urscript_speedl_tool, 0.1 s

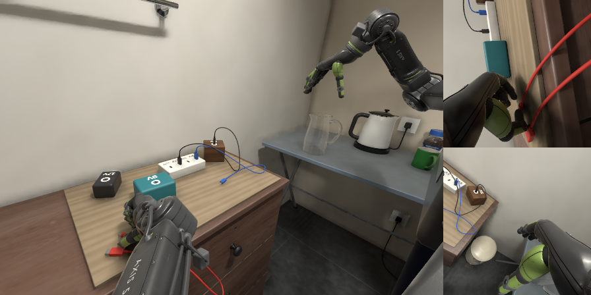R 351 64 707, 0 100 0, -67 0 74, 96, tips 15 -12 123, 21 106 124, 4 106 125, -13 107 122, -28 104 102. L -197 362 351, -76 65 5, -7 1 -100, 10, tips 17 -29 106, 18 -65 107, 6 -43 75, -10 -40 67, -21 -39 59. Base. Camera 378, 2 38 93, 100 -5 0

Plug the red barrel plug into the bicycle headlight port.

speedl(in_tool([0.000, 0.000, 0.000, 0.00, 0.00, 0.00]), a=5) # right
rq_move(0) # right
set_thumb([0.000, 0.000, 0.000]) # right
set_index([0.000, 0.000, 0.000]) # right
set_middle([0.000, 0.000, 0.000]) # right
set_ring([0.000, 0.000, 0.000]) # right
set_little([0.000, 0.000, 0.000]) # right
speedl(in_tool([0.018, -0.030, 0.014, 0.00, 0.00, 0.00]), a=5) # left
rq_move(229) # left
set_thumb([0.000, 0.000, 0.000]) # left
set_index([0.000, 0.000, 0.000]) # left
set_middle([0.000, 0.000, 0.000]) # left
set_ring([0.000, 0.000, 0.000]) # left
set_little([0.000, 0.000, 0.000]) # left
set_base([0.000, 0.000, 0.00])
